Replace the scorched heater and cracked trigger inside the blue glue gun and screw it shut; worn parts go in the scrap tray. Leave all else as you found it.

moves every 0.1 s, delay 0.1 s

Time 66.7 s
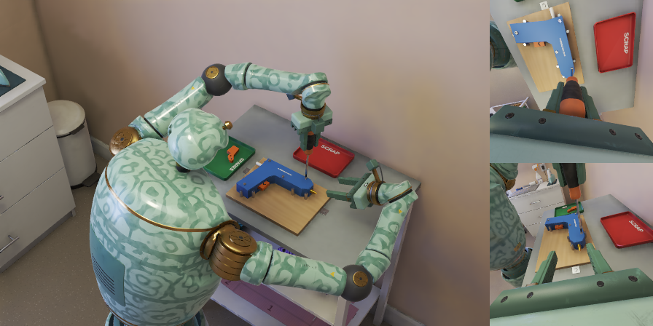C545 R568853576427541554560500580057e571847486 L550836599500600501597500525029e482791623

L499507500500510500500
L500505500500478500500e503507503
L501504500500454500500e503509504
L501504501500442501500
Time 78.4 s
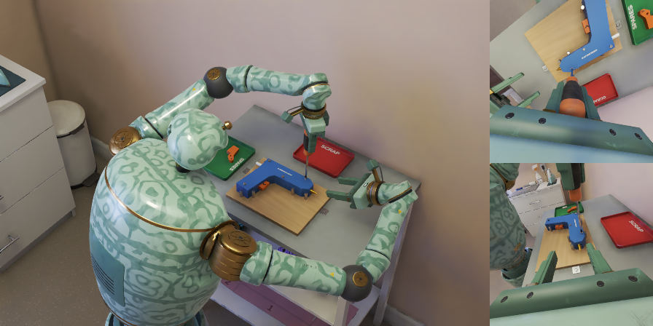C545 R567853576427541554560500580057e571847486 L551836600500600500461500592029e484795624

L500504502501443501500e502510503
L500504501501443501500
L499504501500442501500
L498504501500442500500
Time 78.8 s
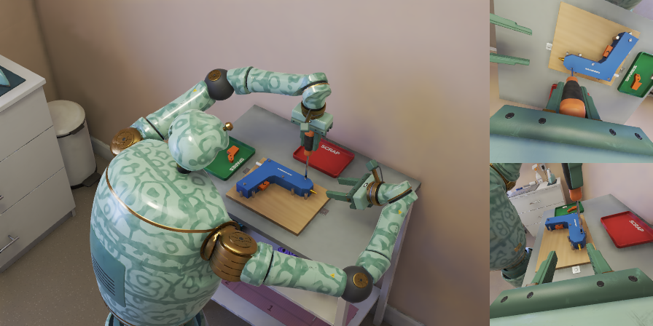C545 R568853576427541554560500580057e571847486 L551836600500600500406500535029e485798625

L498504501501446500500
L499504501500465501500
L500504501500486501500
hold
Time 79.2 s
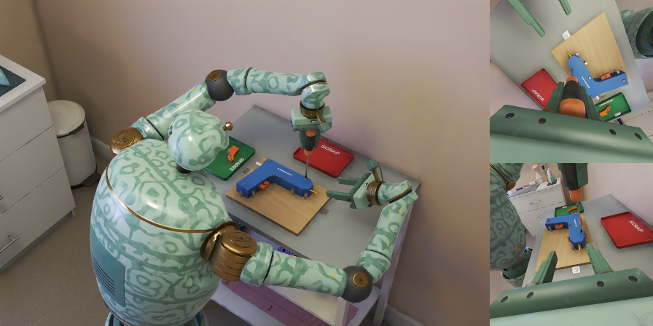C545 R567853576427541554560500580057e571847486 L550836600500600500401500486029e485799626

hold
L499500500
L499496500
L499492500
L499490499500503500500
